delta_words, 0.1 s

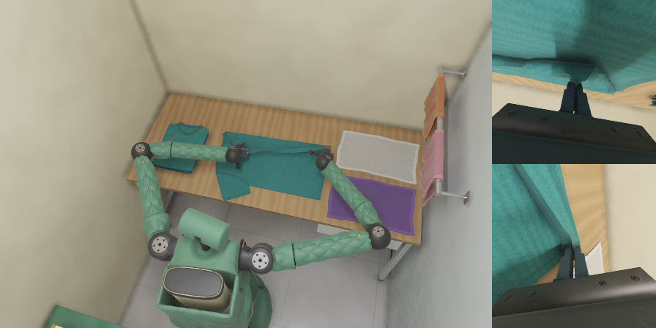R 307 1836 1232, 22 60 77, 17 -80 58, 5. L -193 1822 1277, 20 68 70, -96 0 28, 4. Base. Camera 2698, -8 84 54, 100 10 0

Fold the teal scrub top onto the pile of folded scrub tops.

R down 4 near 1 tipaway 1 open 2 L left 1 down 12 near 2 tipaway 1 close 3 B500500500
